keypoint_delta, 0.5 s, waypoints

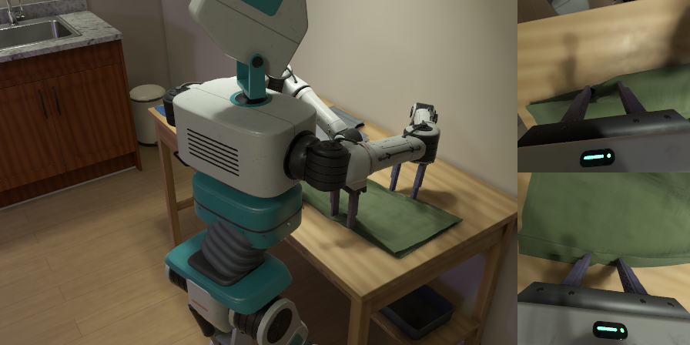R 439 950 1404, -15 98 -15, -71 0 70, 65. L 228 949 1269, 0 100 0, -54 0 84, 63. Base. Camera 1771, -1 53 85, 100 2 0

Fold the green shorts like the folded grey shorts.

R500507499497500504504501498 L500507500500500500500500500 B500500500
